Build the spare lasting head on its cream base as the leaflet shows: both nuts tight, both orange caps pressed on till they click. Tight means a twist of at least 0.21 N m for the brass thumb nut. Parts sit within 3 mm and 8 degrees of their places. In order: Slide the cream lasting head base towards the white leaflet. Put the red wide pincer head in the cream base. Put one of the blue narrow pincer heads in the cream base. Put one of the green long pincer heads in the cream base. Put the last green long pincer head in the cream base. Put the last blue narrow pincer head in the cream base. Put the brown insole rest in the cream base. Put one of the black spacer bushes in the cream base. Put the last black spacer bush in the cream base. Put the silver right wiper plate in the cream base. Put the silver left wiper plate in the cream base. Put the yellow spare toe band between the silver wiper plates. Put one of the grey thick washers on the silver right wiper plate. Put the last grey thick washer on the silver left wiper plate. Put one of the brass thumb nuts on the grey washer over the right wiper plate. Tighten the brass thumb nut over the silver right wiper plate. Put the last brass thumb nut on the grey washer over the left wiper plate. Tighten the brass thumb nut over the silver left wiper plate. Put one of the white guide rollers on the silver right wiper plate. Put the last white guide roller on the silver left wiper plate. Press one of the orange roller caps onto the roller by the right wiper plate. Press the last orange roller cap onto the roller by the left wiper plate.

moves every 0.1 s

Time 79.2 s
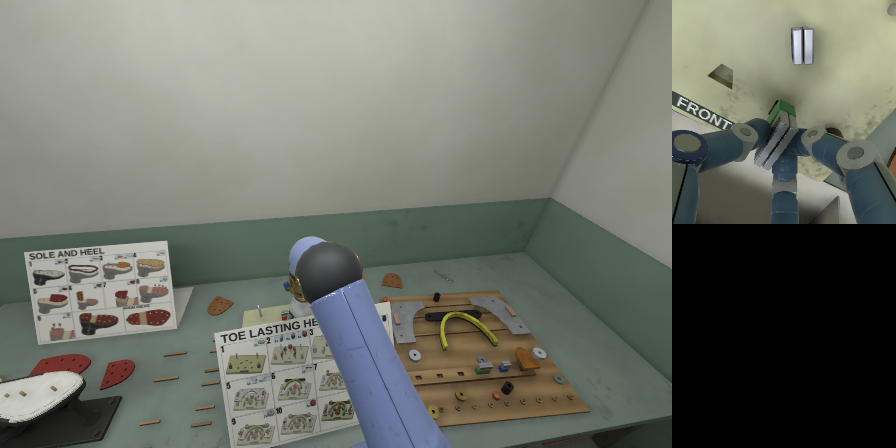C533 R479683380498600499597502523006t500481646i504505645m494504644e499568320

R500503499504499498500
R500504499503499498500
R500504499
R500504500
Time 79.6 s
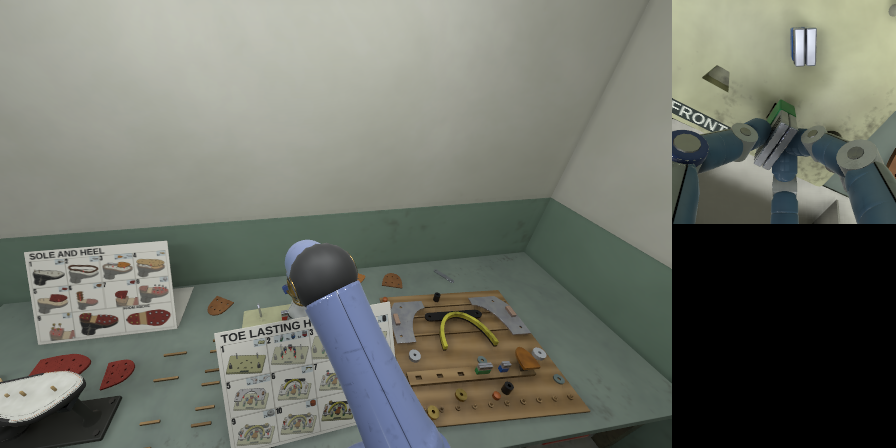C533 R479685380500600503597499524006t500481646i504505645m494504644e497568319

R500504500
R500504500
R500504500
R500504500
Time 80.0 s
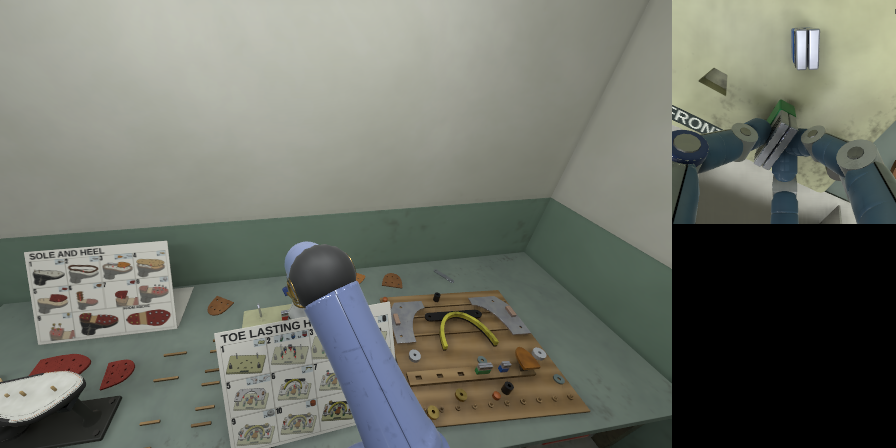C533 R479687380500600503597499524006t500481646i504505645m494504644e497570320

R501504500
R501503500
hold
hold
Rt500508496i491494494m508495495
